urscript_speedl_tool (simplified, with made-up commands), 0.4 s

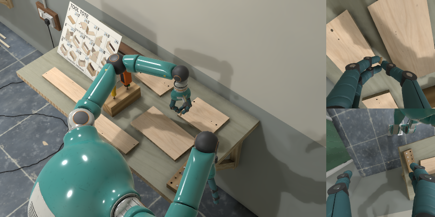R 99 1279 767, 0 100 0, -52 0 85, 126, tips 0 -75 146, 12 74 147, -12 74 147. L 36 1511 1297, 0 100 -1, -97 0 -26, 0, tips 0 9 145, 12 -9 147, -12 -4 145. Base. Camera 1605, -2 76 65, 100 3 0

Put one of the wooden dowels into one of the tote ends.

right: speedl(in_tool([0.000, 0.000, 0.000, 0.00, 0.00, 0.00]), a=5)
right: rq_move(0)
right: set_thumb([0.000, 0.000, 0.000])
right: set_index([0.000, 0.000, 0.000])
right: set_middle([0.000, 0.000, 0.000])
left: speedl(in_tool([-0.141, -0.060, 0.021, 0.01, 0.01, -0.38]), a=5)
left: rq_move(255)
left: set_thumb([0.000, 0.000, 0.000])
left: set_index([0.000, 0.000, 0.000])
left: set_middle([0.000, 0.000, 0.000])
set_base([0.000, 0.000, 0.000])
